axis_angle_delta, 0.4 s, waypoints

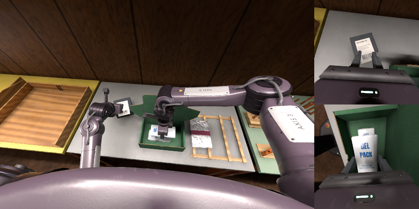R 391 0 121, 0 0 -100, 100 -1 0, 66. L 503 272 166, 64 0 -77, 0 -100 0, 32. Base. Camera 127 7 759, 57 5 -82, 9 -100 0

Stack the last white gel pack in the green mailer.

right position: 0.1 0.4 -1.4; rotation: 0.93 -0.12 0.35 0.1; gripper: 6.3
left position: 0.0 0.0 0.0; rotation: 0.90 0.43 -0.03 0.1
base: 0.0 0.0 0.0
